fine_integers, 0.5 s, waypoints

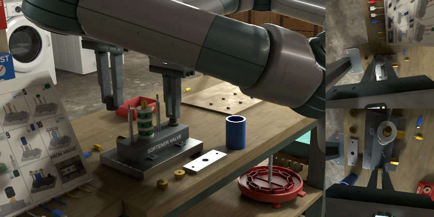R 581 42 102, 0 0 -100, 100 -1 0, 13. L 548 288 217, 0 0 -100, 100 3 0, 31. Base. Camera -237 949 538, 65 -69 -32, -74 -68 -4
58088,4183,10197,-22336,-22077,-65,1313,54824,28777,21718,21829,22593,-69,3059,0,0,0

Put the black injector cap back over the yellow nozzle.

58046,4169,10546,-22346,-22088,-17,3013,54804,28772,21735,21832,22597,-63,12,6,7,1
